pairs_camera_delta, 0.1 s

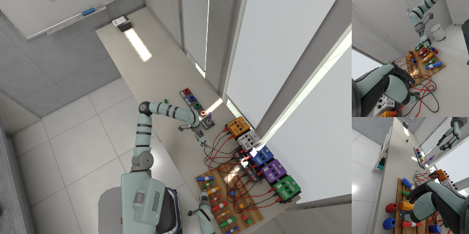R 161 480 1341, 9 42 90, 13 -90 41, 27, tips 13 19 105, 18 59 105, 4 59 105. L 145 150 1344, 8 43 90, -61 -69 38, 20, tips 12 -23 104, 18 -55 105, 3 -56 105. Base. Camera 1509, -8 -42 -90

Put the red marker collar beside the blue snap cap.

R: position x=+3 y=+0 z=+9 rotation rx=-0.1 ry=-0.4 rz=+0.1 grip=-1 thumb thumb_x=+0 thumb_y=+0 thumb_z=+0 index index_x=+0 index_y=+1 index_z=+0 middle middle_x=+0 middle_y=+0 middle_z=+0 | L: position x=+0 y=+0 z=+0 rotation rx=+0.1 ry=+0.0 rz=+0.0 grip=+1 thumb thumb_x=+0 thumb_y=+1 thumb_z=+0 index index_x=+0 index_y=+0 index_z=+0 middle middle_x=+0 middle_y=-1 middle_z=+0 | base forward=+0 left=+0 turn_left=+0.0
